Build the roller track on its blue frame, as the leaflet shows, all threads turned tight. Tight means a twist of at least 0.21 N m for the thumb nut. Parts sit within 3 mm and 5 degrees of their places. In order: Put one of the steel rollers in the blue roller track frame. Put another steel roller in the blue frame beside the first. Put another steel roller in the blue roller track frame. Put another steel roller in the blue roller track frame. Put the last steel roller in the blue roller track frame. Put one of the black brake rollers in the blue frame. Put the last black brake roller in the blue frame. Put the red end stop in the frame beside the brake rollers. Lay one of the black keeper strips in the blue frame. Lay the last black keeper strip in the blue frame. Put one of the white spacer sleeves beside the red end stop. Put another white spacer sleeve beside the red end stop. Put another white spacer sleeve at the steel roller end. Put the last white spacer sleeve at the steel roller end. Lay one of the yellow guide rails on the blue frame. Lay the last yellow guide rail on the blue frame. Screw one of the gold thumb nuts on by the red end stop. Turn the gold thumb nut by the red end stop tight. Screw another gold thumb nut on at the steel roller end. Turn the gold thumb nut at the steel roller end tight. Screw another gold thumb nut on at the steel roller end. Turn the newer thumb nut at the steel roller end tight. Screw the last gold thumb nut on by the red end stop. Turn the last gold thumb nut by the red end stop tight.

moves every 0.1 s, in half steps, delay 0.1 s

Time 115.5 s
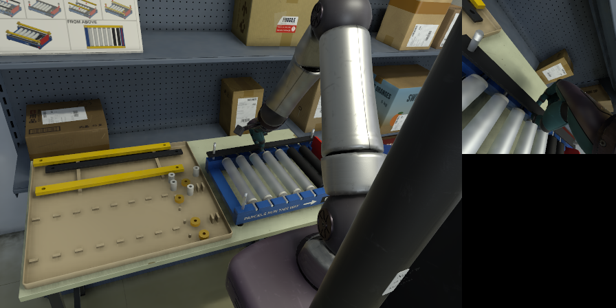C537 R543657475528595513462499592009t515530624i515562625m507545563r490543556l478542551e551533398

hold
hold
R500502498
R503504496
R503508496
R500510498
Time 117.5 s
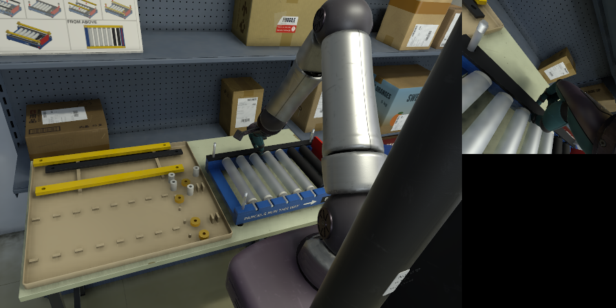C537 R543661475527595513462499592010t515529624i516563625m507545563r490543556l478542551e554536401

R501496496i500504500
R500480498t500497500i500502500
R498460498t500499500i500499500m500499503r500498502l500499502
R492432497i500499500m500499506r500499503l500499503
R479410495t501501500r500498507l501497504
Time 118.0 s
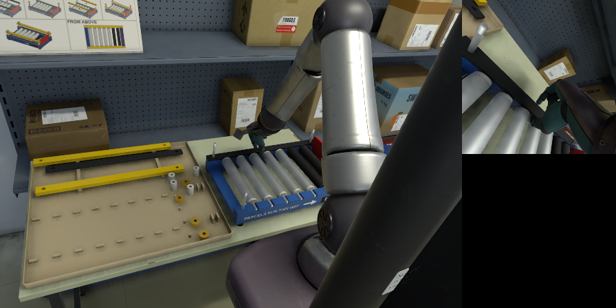C537 R543661475527595512462499592016t515525624i515568625m507545563r490543556l478542551e553534399

R449402490500500502500m499501504l501499505
R415410485m499501504
R386434479499500504500t500501500m500500502r500500502l500500502
R366456476499500504500m500500502r500500502l500500502
R356476474499500504500m500500502r500500502
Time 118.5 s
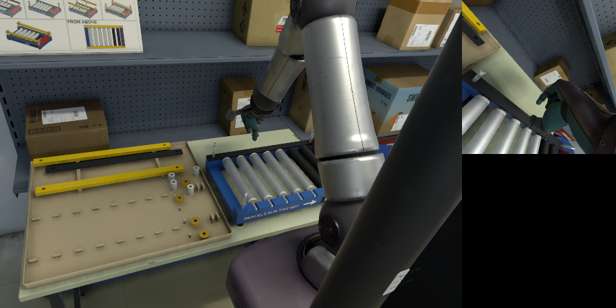C537 R535645474527596512462499592015t515526624i515567625m506545570r490540563l479540557e536526387

R352490476499500504500r500500502
R350502475499500504500r500500502l501500501
R350510475499500506500m500499501l501500501
R352518474
R354522474499500506500m500499501
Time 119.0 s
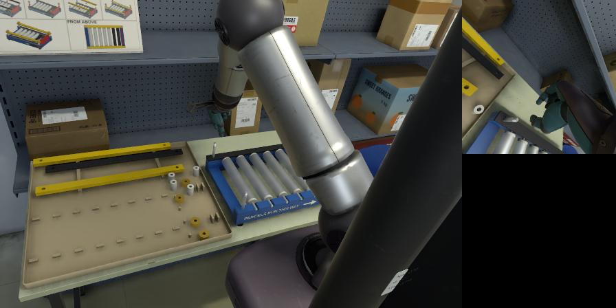C537 R504642469524597511462499592014t515526624i515567625m506544573r490540566l479539559e507533373

R354526474m500500501e391592431
R354530474499500504500e401598434
R356534474499500504500e412604438
R356536474499500506500e426604444
R358538475
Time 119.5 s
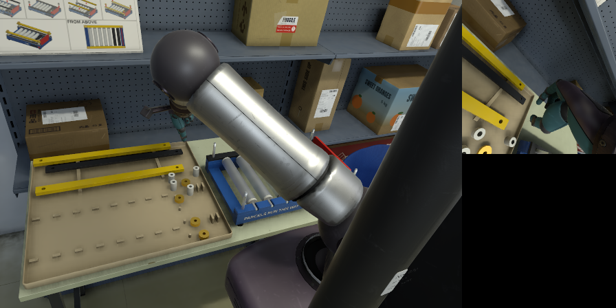C537 R476647464521597510462498593014t515526624i515567625m506544574r490540566l479539559e487550360

R358538475499500506500
R358542475
R360544475499500506500
R362546475
R366546476499498506500e481608495
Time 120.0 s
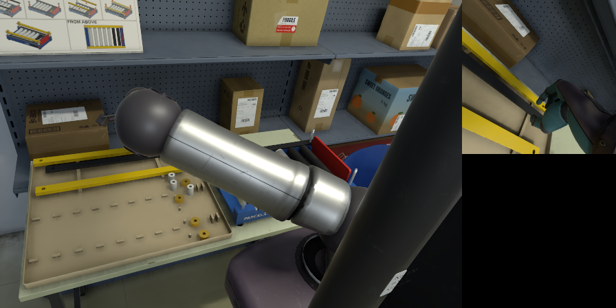C537 R448655460518598509462498593014t515526624i515567625m506544574r490540566l479539559e477570353

R382544478e489596504
R404538481499500504500
R437532486
R465522493
R484514496
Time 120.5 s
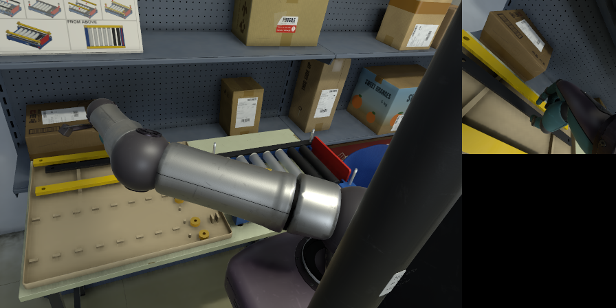C537 R427663456516598509462498593014t515526624i515567625m506544574r490540566l479539559e474587354

hold
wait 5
R504496501
hold
hold
hold
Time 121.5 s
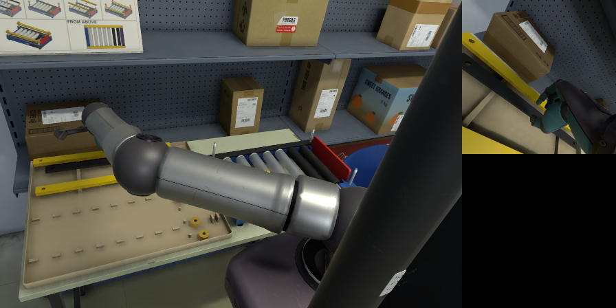C537 R424665456515598509462497593014t515526624i515567625m506544574r490540566l479539559e474589354

hold
R502508498t500502500i500497500
R500518498t501507499i501493499m500500498r500500498l500500499
R500526498t500502500i500497500m499500500r500500499l500499500
R502526498t500499500i500502500m500500501r500500501l500500501
R505518495r500500501l500500501
R505508491
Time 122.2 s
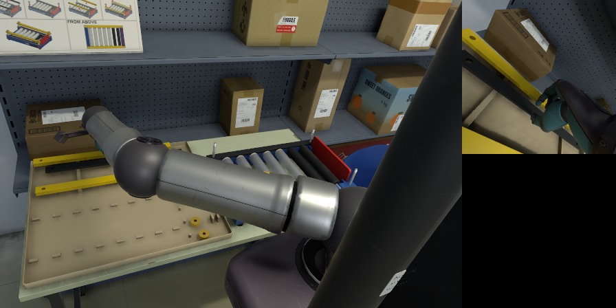C537 R424669456515598509462497593009t516530624i516564625m506544574r490540565l479539559e475591355

Ri499501500
hold
hold
hold
hold
Ri500499500
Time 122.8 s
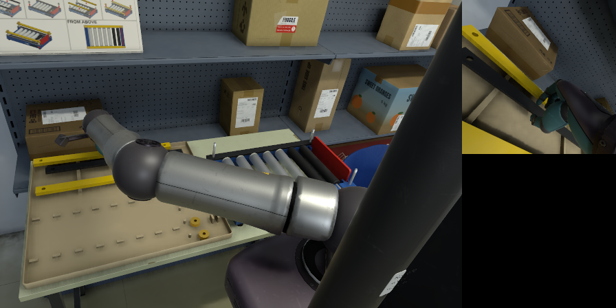C537 R424670455515598509462497593012t515528624i515566625m506544575r490540566l479539560e474592354

Rt500498500i500501500
R502498500
R501496504500498502500
R501496506i500501500
hold
R502502502
R504510501
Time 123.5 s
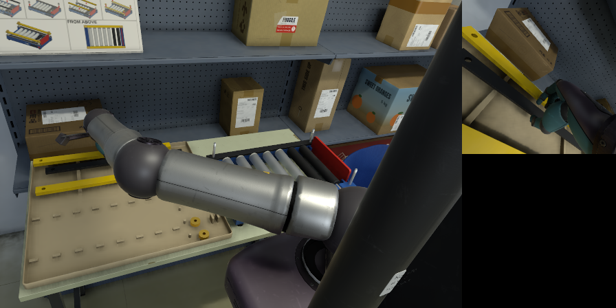C537 R424670456515599509462497592015t515526624i515567625m506544575r490540566l479539560e474591355

R504514499
Rt500501500i500498500
Rt500504500i500496500
R502498498i500496500
Ri500496500
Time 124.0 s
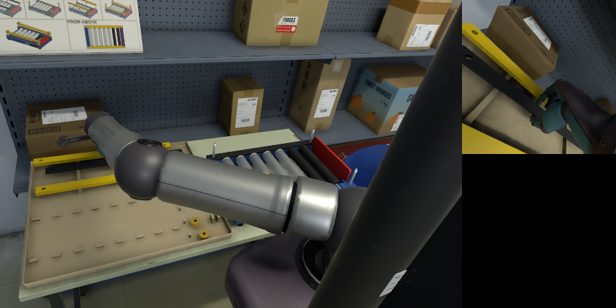C537 R424672456514599509462497592012t515527624i515565625m506544575r490540566l479539560e475592355

Ri500497499
Rt501516495i502483494m500500498r500500498l500500498
Rt503529488i505471487m500500497r500500497l501500497
Rt504536484i507467483m500500497
Rt504534485m500500497r500500497l501501497
Rt504534485i506466483m500500497r500500497
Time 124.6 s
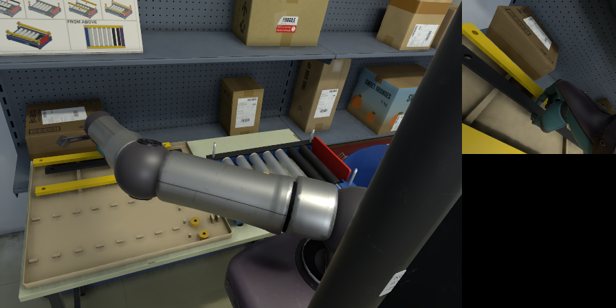C537 R424672456515599509462497592008t515530623i516563625m507544572r490540564l479539557e475592355

Rm500500497l501500498
Rm500500497r500500497l500500498
R502486500503500496500
R502468498505500493500m500500497r500501497l500500498
R502436498506500487500
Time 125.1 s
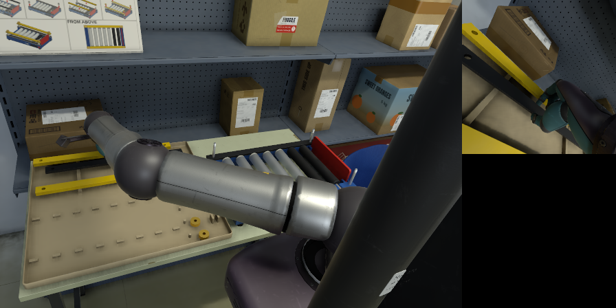C537 R424671456515598509462497592008t515530624i515562625m507544568r490540560l479540554e475592355

R507404495507500483500m500500497r500501498l500501498
R528384492506500485500e495444465
R555380484m500501497r500501498e496420447
R588390479e500402435
R613408473r499501499l500501499
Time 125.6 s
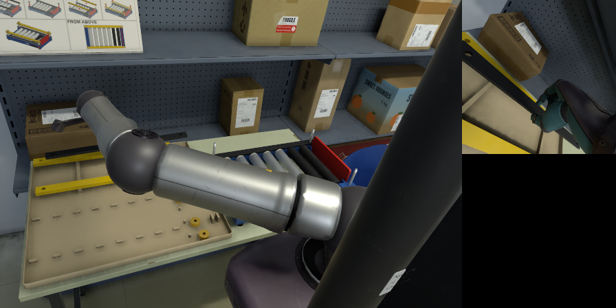C537 R429653455523596513461497592008t515530624i515562625m507545563r490542557l478541552e474584350

R630428467
R639442464
R645454463
R649462462
R651470462e550390477
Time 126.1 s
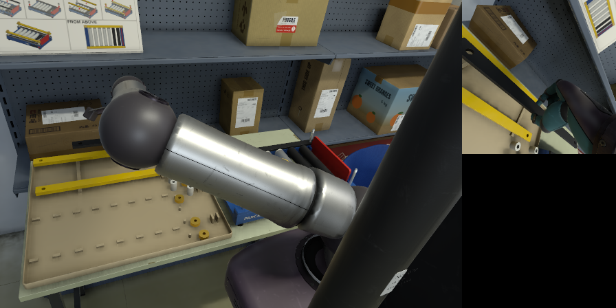C537 R453640449523596514461496592009t515530624i515562625m507545563r490542556l478542551e477562339

R652474460
R652478460
R651480462
R651484462
R651486462
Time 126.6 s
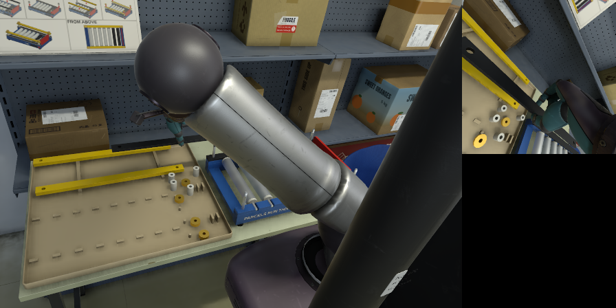C537 R482635442523596513461497592009t515530624i515562625m507545563r490542556l478542551e489539337

R651490462
R653492463
R653494462
R651494462
R649496462
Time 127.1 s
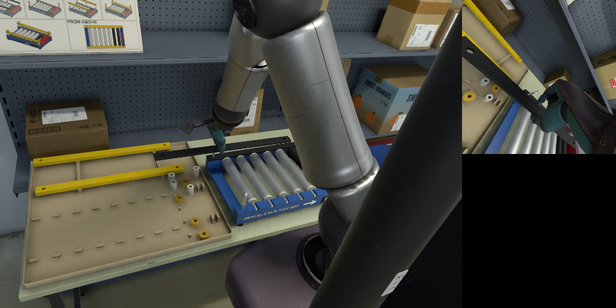C537 R508634436524596513461497592009t515530624i515562625m507545563r490542556l478542551e514518348

R647496464
R647498464
R647500464e618476508
R649502464e597484501
R647506464e583490498
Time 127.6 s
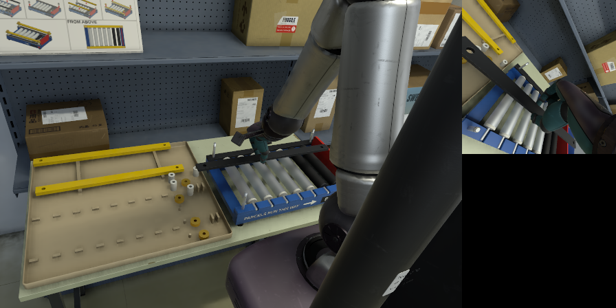C537 R539634429524596513461497592009t515530624i515562625m507545563r490542556l478542551e543508355

R637510464e572494503
R620512468e562498507
R595520474e544504519
R561528483t505535484r500501500
R534534489
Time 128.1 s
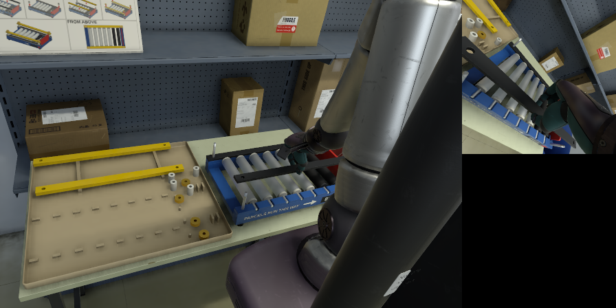C537 R562637423524596513461497592009t515530624i515562625m507545563r490542556l478542551e557507355

R515532494
R507524497
hold
hold
hold
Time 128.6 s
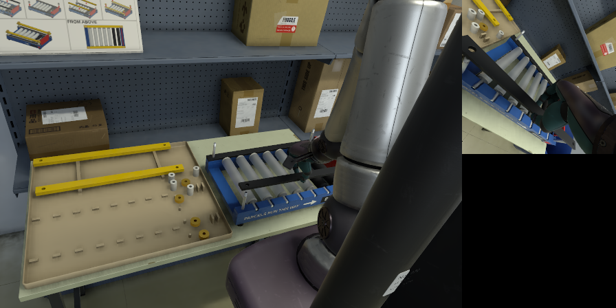C537 R565642422524596513461497592008t516530624i515562625m507545563r490543556l478542551e558509363

hold
R502498500
hold
R502502500498500500500
R500506500496498499500
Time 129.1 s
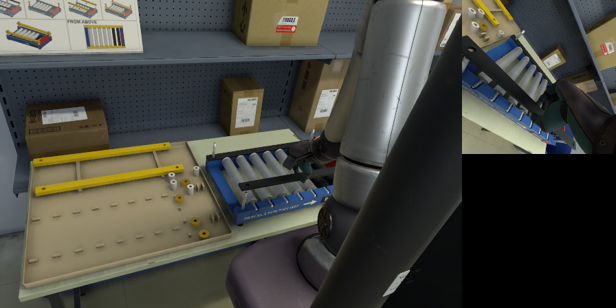C537 R565642422524596513461497592008t516530624i515562625m507545563r490543556l478542551e558509363

R500510500496498497500
R500514498
R500516498
R500516498
R500514498
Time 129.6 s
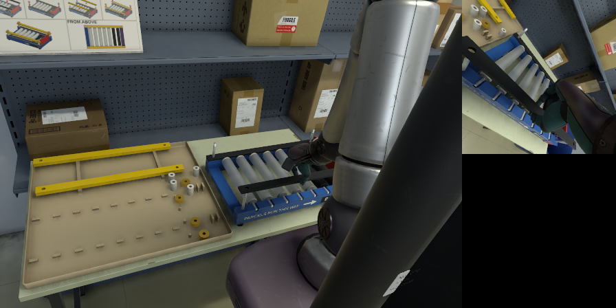C537 R565644422525596511461499592008t516530624i515562625m507545563r490543556l478542551e557510366

R500514498
R502512498
hold
hold
hold
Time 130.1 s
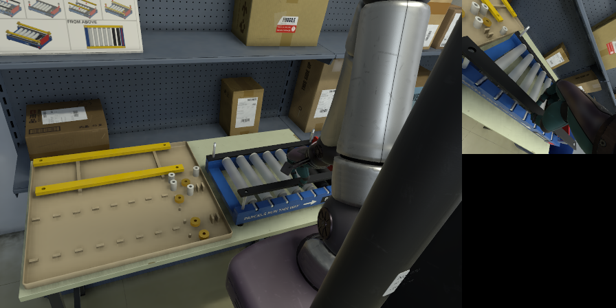C537 R565647422525596511460499592008t516530624i515562625m507545563r490543556l478542551e556512370

hold
hold
hold
R498500498
hold
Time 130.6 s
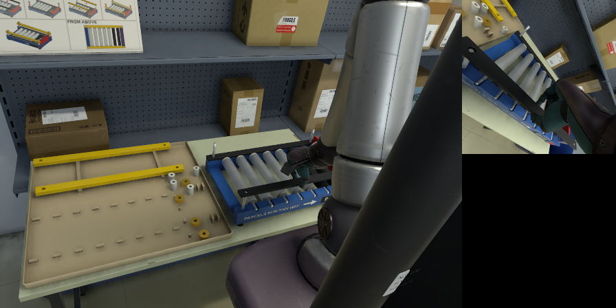C537 R565647422525596511460499592008t516530624i515562625m507545563r490543556l478542551e556512370

hold
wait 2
R500502498
R503506496
R503510496500500498500
R500512498
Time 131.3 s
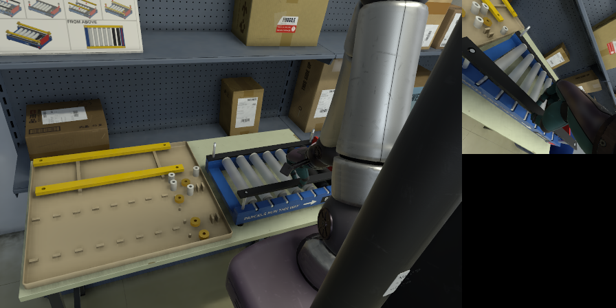C537 R565647422525596511460499592008t515530624i515562625m507545563r490543556l478542551e556513371

R500512500
R500514502
R500514500
R500514498
R500510498
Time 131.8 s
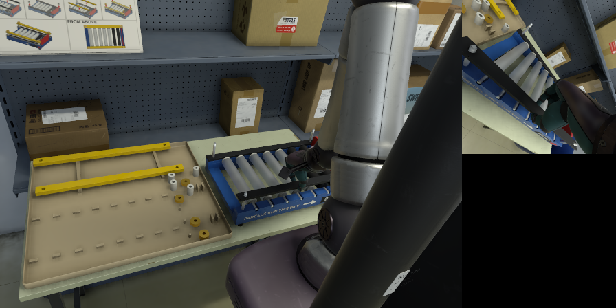C537 R565650422526596511460500592008t516530624i515562625m507545563r490543556l478542551e555514374

R500506498
hold
hold
hold
hold
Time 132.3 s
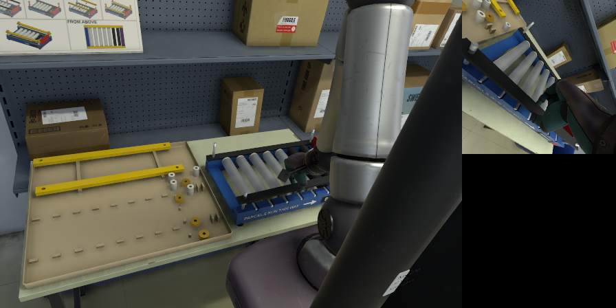C537 R565652422526596511461500592008t515530624i515562625m507545563r490543556l478542551e555516377

R500502498
R500508500
R500512500
R500512498
R503512496
R503512496
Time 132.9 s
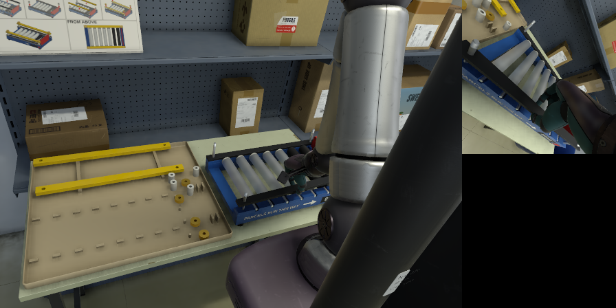C537 R565653422526596511460500592008t515530624i515562625m507545563r490543556l478542551e554517379

R502514498
R500512500
hold
R500506498
hold
